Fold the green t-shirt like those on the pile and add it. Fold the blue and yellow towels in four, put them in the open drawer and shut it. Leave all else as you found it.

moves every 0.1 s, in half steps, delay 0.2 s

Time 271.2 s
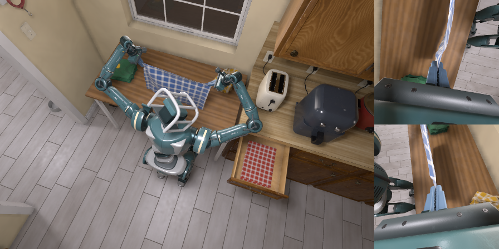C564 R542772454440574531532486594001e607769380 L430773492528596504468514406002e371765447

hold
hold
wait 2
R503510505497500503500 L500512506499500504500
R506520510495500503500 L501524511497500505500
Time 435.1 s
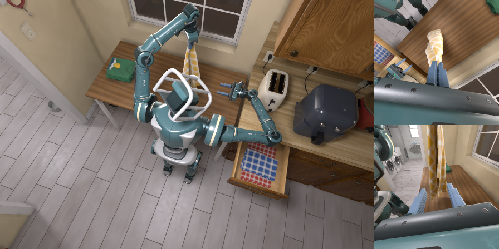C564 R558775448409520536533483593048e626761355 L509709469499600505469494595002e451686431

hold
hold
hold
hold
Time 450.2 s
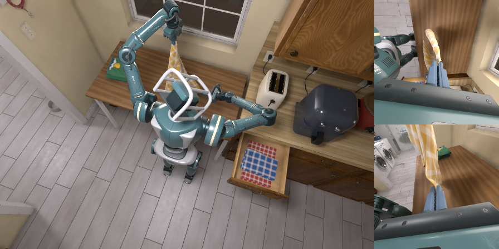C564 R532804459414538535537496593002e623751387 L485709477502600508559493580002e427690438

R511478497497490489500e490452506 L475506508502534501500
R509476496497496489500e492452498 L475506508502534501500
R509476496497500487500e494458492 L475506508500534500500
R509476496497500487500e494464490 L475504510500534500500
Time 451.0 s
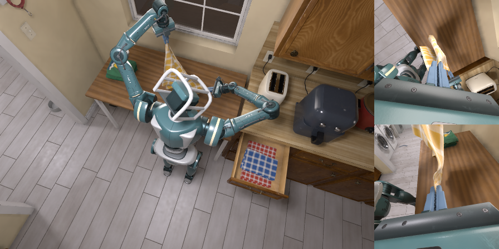C564 R537793457421556525527495596002e619733386 L474711482505600507592492538002e416696442

R509476498497500487500e492474492 L475508508502534499500
R507474498497500487500e492474492 L475508508502532499500
R509474498497500487500e492474490 L477508508502532499500
R509476496499500489500 L480506507502532499500
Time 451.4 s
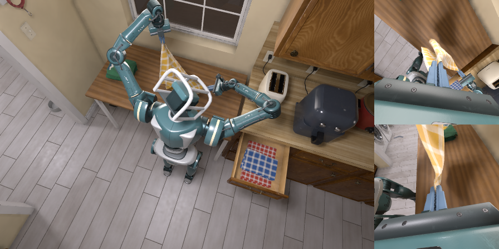C564 R539788457427564525527494596002e617727384 L468713483508599507599491514002e411700444

R507486498500500494500 L486504505502520501500
hold
R500500500 L500500500500502500500
R500500500500500500500
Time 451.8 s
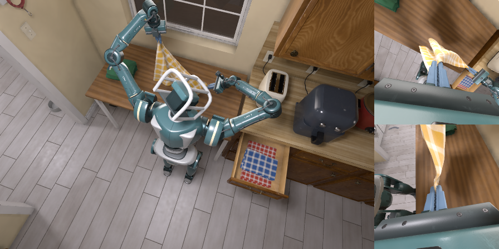C564 R540785456431568524527493596002e616724382 L465714484509599507600491499002e408702445

hold
R500498500
R500490500499500496500e498494499 L493502502500510500500
R504478499498500491500e497490495 L484506504502526499500
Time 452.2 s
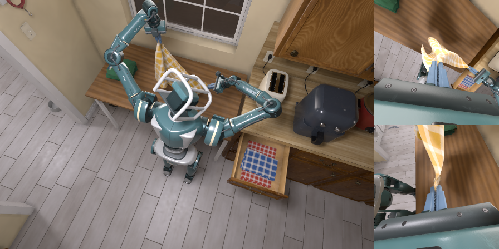C564 R540785456431568524527493596002e616724382 L465714484510599507600490498002e408702445

R504472499497500487500e495488495 L478510506505534497500
R505472497497502487500e498492493 L478512506505534497500
R507474498497500487500e497492495 L480510507502534499500
R509472498499500487500e497492497 L480510507502534499500
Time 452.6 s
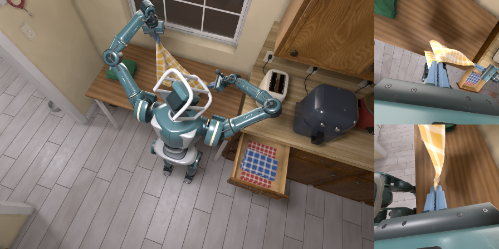C564 R541780456436573524527493596002e615722382 L462715485512599507597489480002e404706446

R506470500499502487500e492484498 L480510507504534499500
R502470499497502487500 L480510507505534497500
R502470499497502487500 L482512506505534497500
R502472501497502487500 L482514506505534497500e482516497
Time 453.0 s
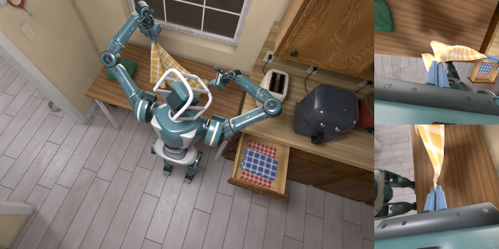C564 R542773456445580523528491596002e614718381 L457718487515599506588489453002e400709447

R504472499497502489500 L482512506505534497500
R502470499497502489500 L482510506505534497500
R502468499499502487500e489486503 L482512506505532497500
R502468501499502487500e488486505 L484512506507534496500
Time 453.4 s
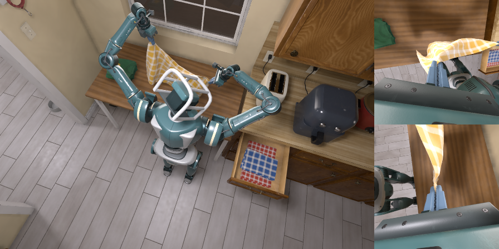C564 R543768456452585522528491595002e610713381 L453720488518598505575489434002e397713447

R502470501497504487500e484480504 L484514506507534496500
R500470500497504487500e478474505 L484514504507534496500
R500470500497502487500 L484512504505532495500
R500468500497502487500 L484512504505534495500
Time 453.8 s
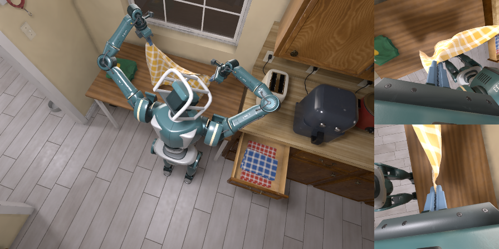C564 R543761456461589522530490595002e607709381 L450723489522597505556491418002e393718448

R499468502497502487500 L486514505507534496500
R498468501497502487500 L486514505509534496500
R496468501497504489500 L486514505509532496500
R498468501499504487500e483490510 L486514505507532496500
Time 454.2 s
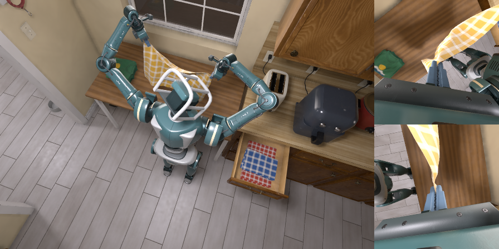C564 R543755456470593520530489595002e602703382 L447726490527596504533494406002e390722448

R498470501497502487500e484492512 L489514503508534494500
R499470502497502487500 L489514503510534494500
R496468501497504489500 L489514503510532494500
R494466500497504489500 L489514503510532494500
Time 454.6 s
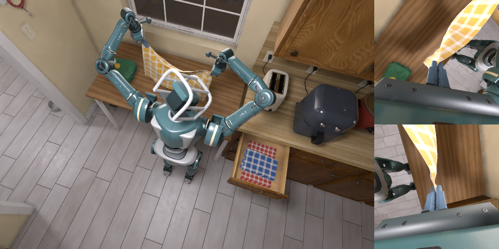C564 R543748456479596519532488594002e597700385 L444729491531595502509499400002e387726448

R493466502497502487500 L491516504510532494500
R495468503497502487500 L491516504512532495500
R495468503497504487500 L491514502510534492500
R495468503499504487500 L491514502510532492500e488512493
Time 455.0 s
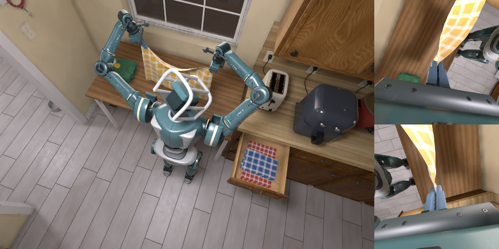C564 R542740457490598517533487594002e590696387 L442733492536593501482508402002e384731447

R496478501500502492500 L493510502507522496500
hold
R502500501
hold
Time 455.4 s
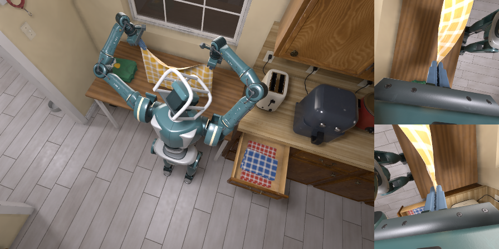C564 R541735457496599516534486593002e586693387 L440735493539592500467514407002e383733446

hold
hold
hold
hold
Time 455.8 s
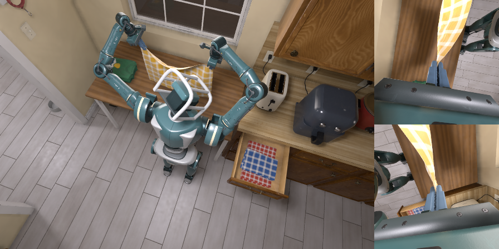C564 R541735457496599516534486593002e586693387 L440735493539592500467514407002e383732446

R502500501
R504500499 L498500501
R506500500 L495500503
R507500498498498499500 L493500502
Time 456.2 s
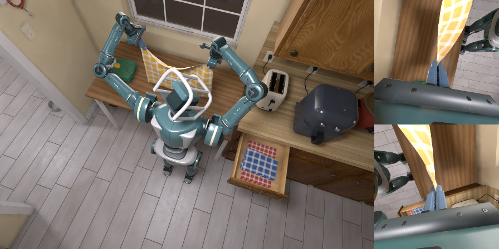C564 R541735457496599516534486593002e586694387 L440735493539592500467514407002e383732446

R507500498 L493502502
R507500498 L493502502
L495500503
hold
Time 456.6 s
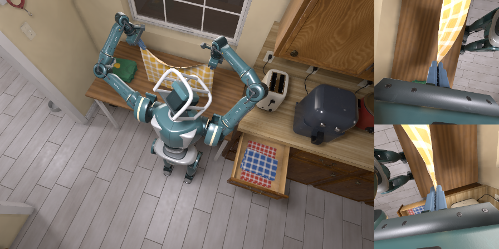C564 R543735457496599515533487593002e587694387 L439735493539592500467514407002e382733446

hold
hold
hold
hold
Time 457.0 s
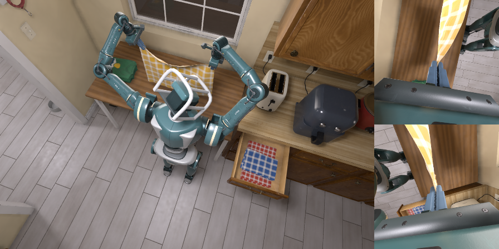C564 R543735456496599515533487593002e587694387 L438735493539592500467514407002e383733446

hold
R502498501
R502498499 L498500501
R504500499 L496500501500502500500
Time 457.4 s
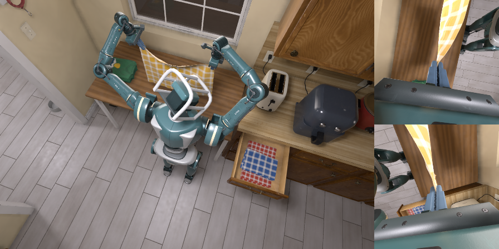C564 R543735456496599515533487593002e587694387 L438735493539592500467514407002e383733446

R505500497 L496502501
L496502501
R503498497502500499500 L495500503
R502498499 L495500503
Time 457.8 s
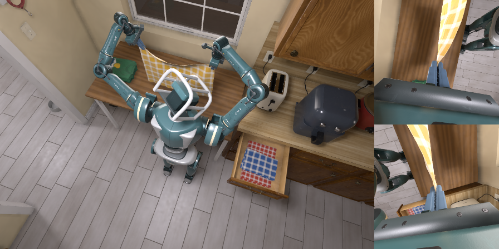C564 R544735456496599515533487593002e588694387 L438735494539592499466514407002e382733446

L498500499
R502500501
hold
hold
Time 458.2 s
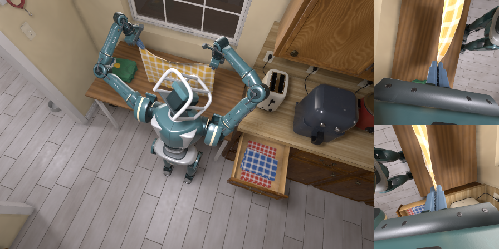C564 R544735456497599516533486593002e588694386 L437735494539592499466514407002e382733446

R500502500
R500508500e503512503 L500508500e500508500
R500520500e503524503 L500520500e500520500
R500532500e501536502 L500532500e500534500
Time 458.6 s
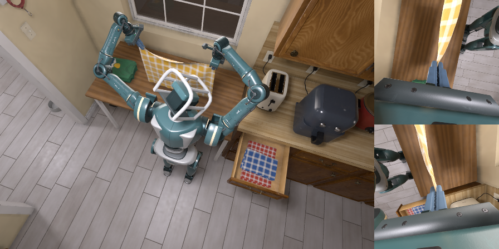C564 R544736456497599516533486593002e589695386 L437736494539592500466514407002e382734446

R500542500e502542501 L500542500e498542499
R500552500e504544501 L500554500e495548497
R500548500e502542501 L500550500e497546497
R500542500e500540500 L499542502e500542500
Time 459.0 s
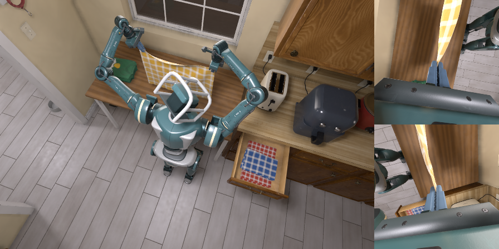C564 R544743456497599516533486593002e589704387 L437743494539592500466514407002e382742446

R500538500e498540499 L500538500e500540500
R500540500e498540499 L500540500e500542500
R500540500e500542500 L500540500e500542500
R500540500e500542500 L500540500e500542500
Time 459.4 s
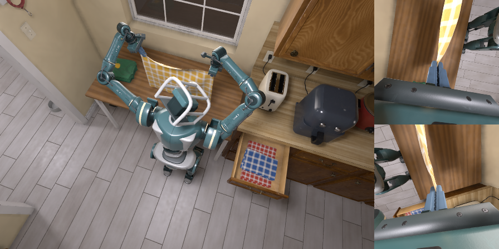C564 R544754456497599516533486593002e589712387 L437754494539592500466514407002e382751446

R500540500e500542500 L500538500e500540500
R500542500e500542500 L500540500e500542500
R500540500e500542500 L500540500e500542500
R500540500e500540500 L500542500e498542499
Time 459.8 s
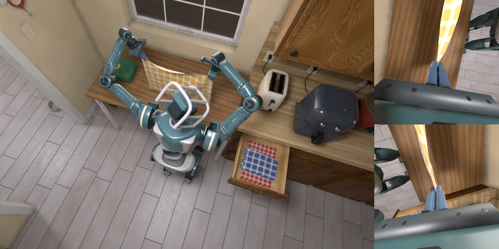C564 R544763456497599516533486593002e589722387 L437763494539592500466514407002e382760446

R500538500e500540500 L500540500e498540499
R500534500e498538499 L500534500e502536501
R500522500e494532498 L500520500e504528501
L500508500
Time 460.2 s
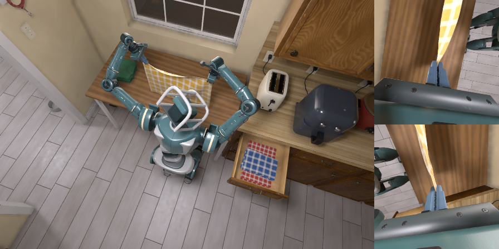C564 R544771456497599516533486593002e589730387 L437771494539592499466514407002e382769446

hold
hold
hold
hold
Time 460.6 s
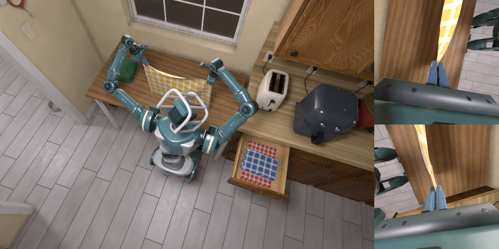C564 R544772456497599516533486593002e589732386 L437772494539592500466514407002e382770446

hold
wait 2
R502514501 L500512500
R502528501 L499522502501500498500
R504534501499500502500 L499528504
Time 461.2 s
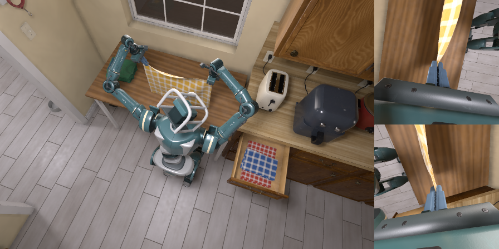C564 R544774456497599516533486593002e589732386 L437774494539592499466514407002e382771446

R503532503 L499526504
R505528512 L503526511
R507526519 L507526520
R508526525 L508526525
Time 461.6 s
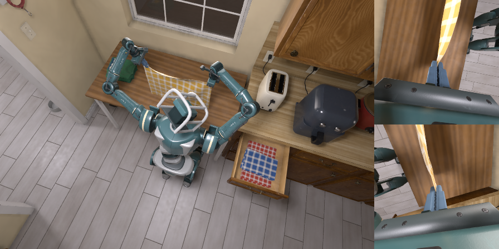C564 R545780457496599516533486593002e591734388 L437779495540592500467514407002e380774446

R508526525 L508524525
R508524523 L508524523
R510524523 L508524523
R510524525e494504515 L510526525
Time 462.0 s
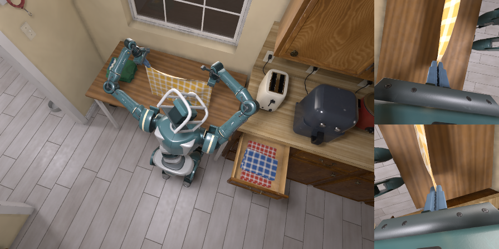C564 R547785462496599516533486593002e592737391 L439784501540592499467514407002e382775447

R511526530e493506517 L509526529
R511528530502500499500 L509528529
R511528530 L511528530502500499500
R511528530 L511528530
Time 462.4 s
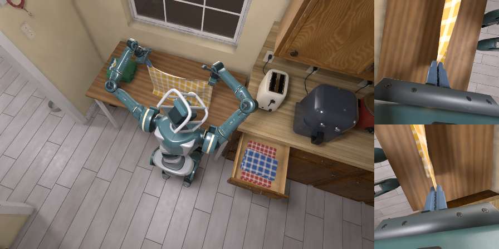C564 R550792469496599517533486593002e591738395 L441791507540592500467514407002e383775450

R511528530502500499500 L511526530
R511528530 L511526530502500501500
R511526530 L511528530e510496509
R511528530 L509528529
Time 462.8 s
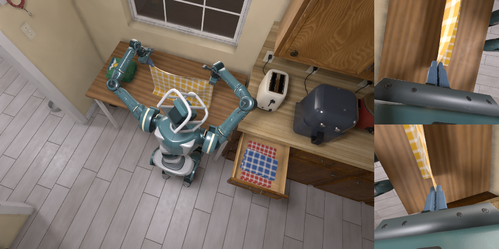C564 R551797474497598517533485593002e591741400 L443796513540591500467515407002e386776453

R509528529502500499500 L509526529502500499500
R511528530 L511528530
R511528530 L511528530
R511526530502500501500 L511528530502500501500
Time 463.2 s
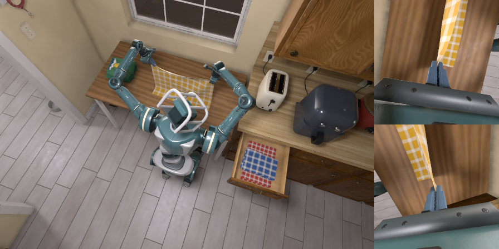C564 R554804482498598518533484593002e591744405 L446803520541591501467516407002e388776455

R511528530 L511526530
R511528530504500499500 L509528527502500499500
R511528530 L511528530504500499500
R511528530504500499500 L511528530504500499500
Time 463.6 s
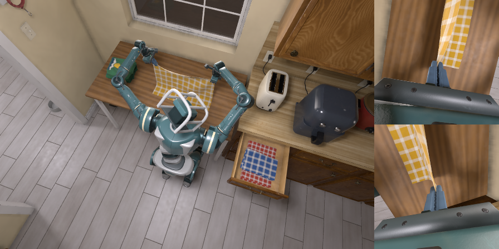C564 R556809487497598519533483593002e590748409 L448808526541591502467517407002e392777459

R511528530 L510528532
R511528530502500499500e490512520 L510528532502500499500
R510528532504500499500 L512528532504500499500
R510530532504500499500 L511528530504500499500
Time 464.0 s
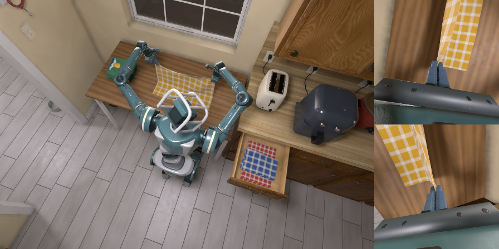C564 R558815494498598521533481592002e589752414 L450815532542591504467519408002e396779462

R513530530504500499500 L511528530504500499500
R513528530503500497500 L511528530
R511528530503500497500 L510528532504500499500
R510528532504500499500 L510530532
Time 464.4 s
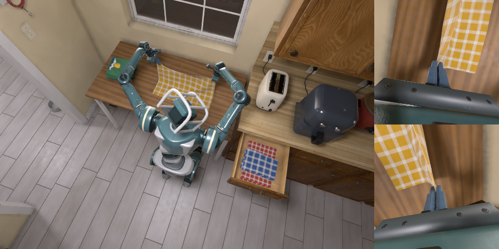C564 R561822500499597523533478592002e588756418 L453821539543590506467522408002e400781466

R511526530 L511528530502500499500
R506516518 L508516517502500499500
hold
L498498499
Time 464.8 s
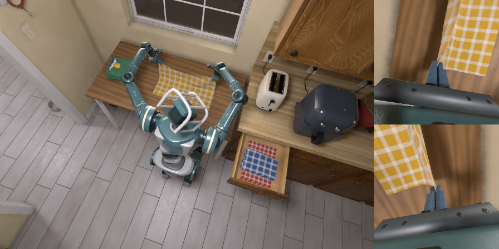C564 R563827506499597525533477592002e587760422 L455826545543590508467524409002e405783469

hold
R502500501
hold
hold
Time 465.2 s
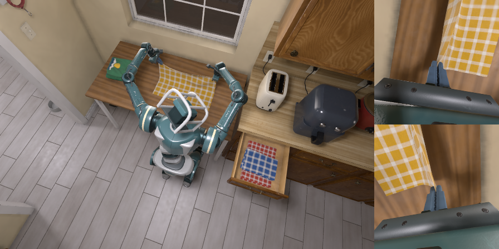C564 R563827506500597525533476591002e587760422 L455826545543590508467524409002e405783469

hold
hold
hold
hold
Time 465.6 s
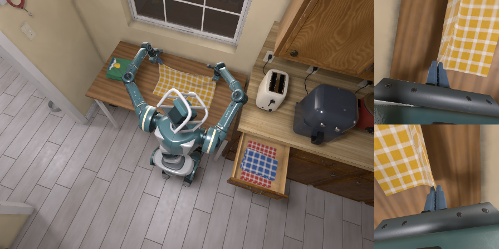C564 R563827506499597525533476591002e587760422 L455826545543590508467524409002e405783469

hold
hold
hold
hold
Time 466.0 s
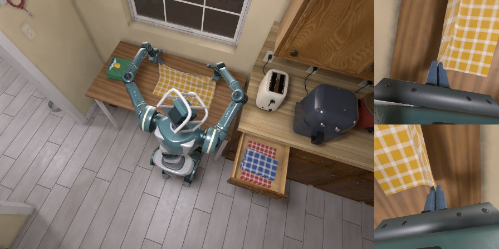C564 R563827506499597525533476591002e587760422 L455826545543590508467524409002e405783469

hold
R495506486505500497500 L495506486504500499500
R491512471509500496500 L489512470507500498500
R488512461509500496500e528488472 L485514463509500498500
R488512461509500496500e526492474 L487516463509500498500
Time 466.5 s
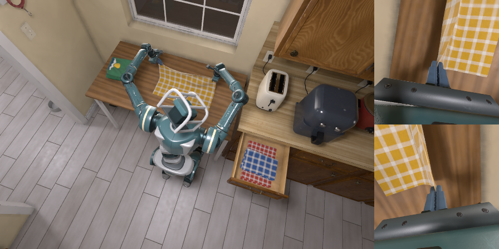C564 R562828503501596528533473591002e589758419 L454827542544589511468527409002e400784466

R489514464509500496500 L491518464509500498500e452506462
R489514464509500496500e518490478 L489516464509500496500e454506463
R490516466509500496500e522500481 L490516466509500496500
R491522471509500498500e519504484 L492522469509500496500
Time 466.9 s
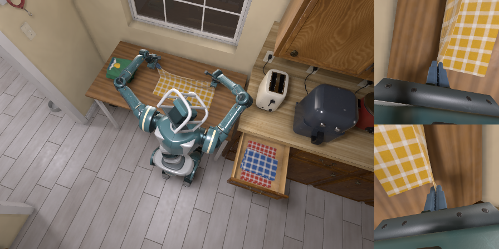C564 R559831495504594535532466588002e593756414 L451831534545587517468534411002e389785458

R493524473509500498500e518506488 L491526471509500496500
R491522473509500496500e519510491 L491524471509500496500
R491522471509500496500e515508492 L491522471509500496500
R493524471509500496500e515510492 L493522473509500496500
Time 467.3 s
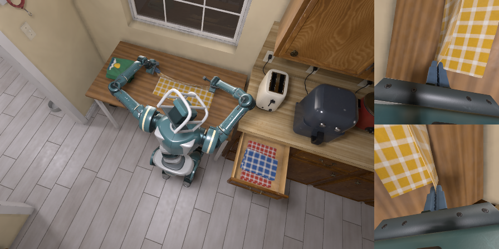C564 R557836489506591541531459586002e597758411 L449836527548585523470541414002e381789451

R493522471509500496500e519516493 L493524473509500496500
R491524471509500496500e516514496 L491524471509500496500
R493524471509500496500 L491522471509500496500
R491524473509500496500 L491522471511500497500
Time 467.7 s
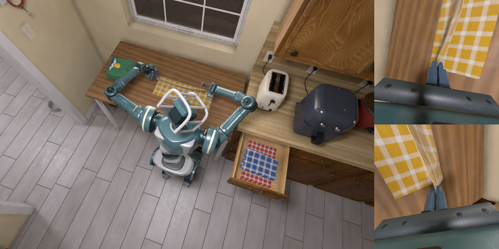C564 R555842482508587548530452582002e601760410 L447841520550581530471548417002e376792444

R493524473509500496500e510520501 L493524473511500497500
R492524475511500497500e518534501 L493524473509500496500
R494524476511500497500e514532504 L494524476509500498500
R494526476509500496500 L494524476509500498500
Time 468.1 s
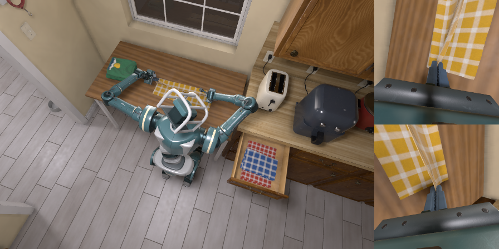C564 R554846477510584554528446579002e603764410 L446846515552578535472554421002e371795436

R494526476509500496500 L492526475509500496500
R494526476509500496500 L492526475511500497500
R494524476509500496500 L492524475511502497500
R494522476509500496500 L494522476509500496500
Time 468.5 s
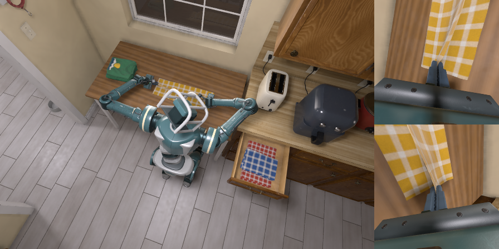C564 R552852471512579560527439574002e604769411 L444852509554573541474561426002e368796429

R494514484507500498500 L496514484505500497500
R497506495
hold
hold
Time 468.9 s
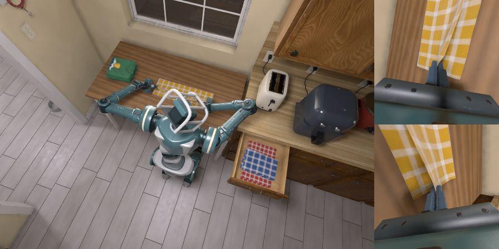C564 R551855468513576563526435572002e604773413 L443854506555571543474564428002e367797425

hold
hold
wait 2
R500506494502500499500 L500506494502500499500
R499512489 L499514489504500499500
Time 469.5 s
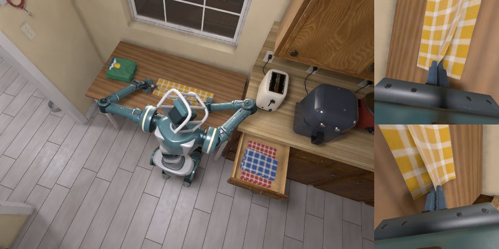C564 R552855468514576564526435572002e605773413 L443854506555571543474564428002e367797425

R499516487504500499500 L500518485504500499500
R499516487 L500518485504500499500
R499516487502500499500 L498518485504500499500
R499514487502500499500 L498516485504500499500
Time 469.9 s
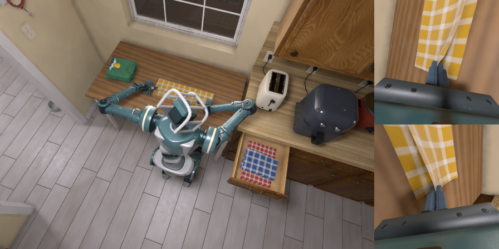C564 R551858465514575565525434571002e605776414 L443858504556570545475566429002e366797423

R499516487504500499500 L500516485
R501514488504500499500 L499516487502500499500
R502508492 L498510491
Re505510497
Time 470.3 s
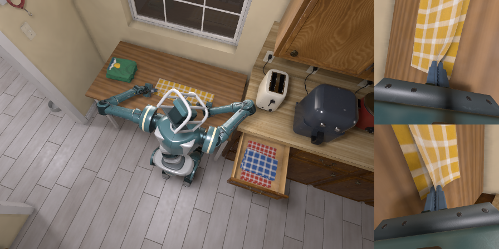C564 R551861463515573567525432569002e605779415 L443861500557568547475568431002e366797421

R500500500
hold
hold
R500500500500500500513 L500500500502500501514
